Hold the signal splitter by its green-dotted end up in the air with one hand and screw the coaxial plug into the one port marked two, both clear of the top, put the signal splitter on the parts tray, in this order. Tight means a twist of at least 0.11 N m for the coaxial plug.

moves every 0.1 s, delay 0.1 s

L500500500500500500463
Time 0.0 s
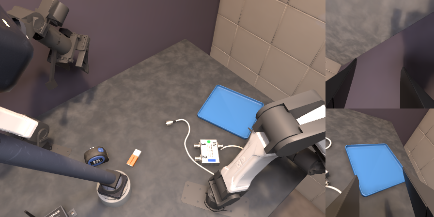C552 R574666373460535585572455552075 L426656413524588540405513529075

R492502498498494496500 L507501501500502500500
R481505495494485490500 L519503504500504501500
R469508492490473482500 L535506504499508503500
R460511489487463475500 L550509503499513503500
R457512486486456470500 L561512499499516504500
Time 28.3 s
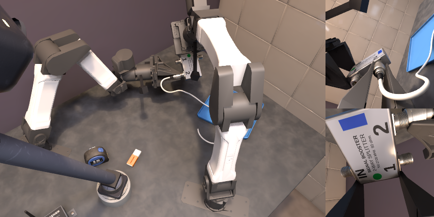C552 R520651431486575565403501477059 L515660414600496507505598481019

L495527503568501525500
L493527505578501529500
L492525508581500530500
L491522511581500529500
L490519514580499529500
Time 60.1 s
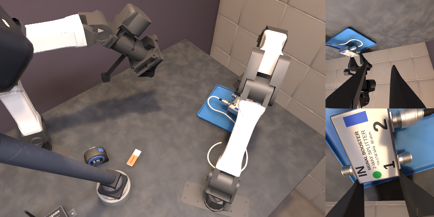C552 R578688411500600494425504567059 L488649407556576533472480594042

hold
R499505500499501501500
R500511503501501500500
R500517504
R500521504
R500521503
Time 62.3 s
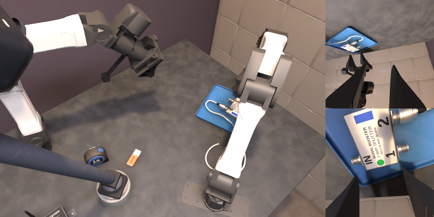C552 R578686411504600506426499567075 L488649407556576533472480594042

R496456496533497487500
R495466494525498490500
R496477493
R498487497
R499494499
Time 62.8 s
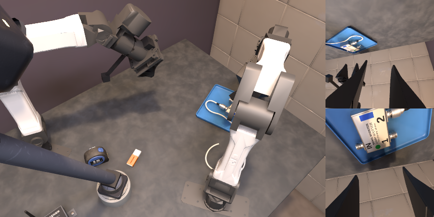C552 R576671405516591538425487564075 L488649407556576533472480594042

hold
hold
hold
hold
hold
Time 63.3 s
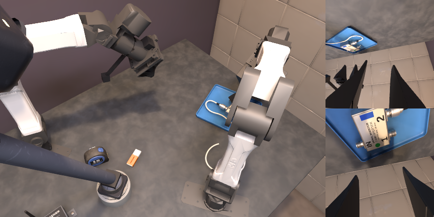C552 R575670404517590540424486564075 L488649407556576533472480594042

hold
hold
hold
hold
hold
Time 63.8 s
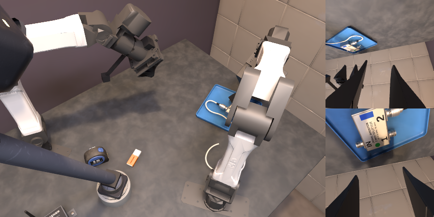C552 R575670405517590540424486564075 L488649407556576533472480594042

done
